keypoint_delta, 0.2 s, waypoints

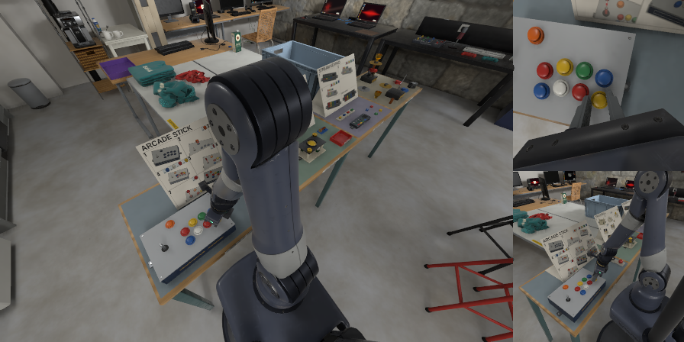R -153 638 311, -30 94 13, 38 0 93, 29. Camera 711, 0 77 64, 100 0 0

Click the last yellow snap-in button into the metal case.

R500487502497501492504501508
